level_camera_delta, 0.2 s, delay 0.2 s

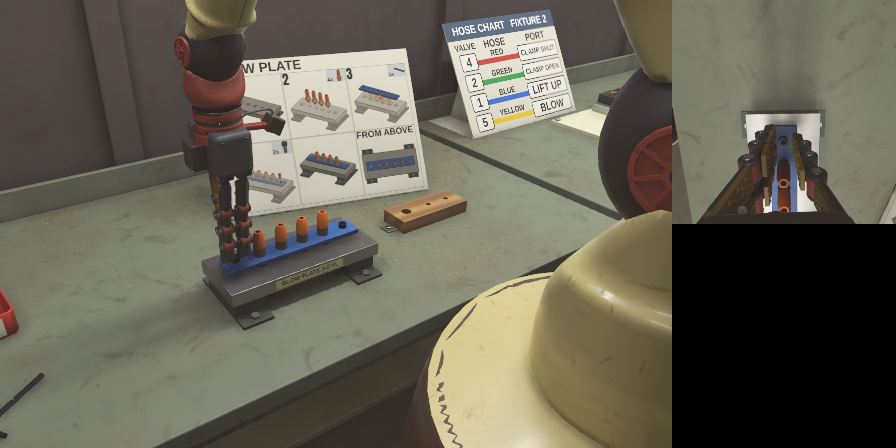R -153 429 716, 0 100 0, -58 -1 81, 19. Base. Camera 1392, 0 49 87, 100 0 0

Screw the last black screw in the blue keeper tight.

R500501499500391500500
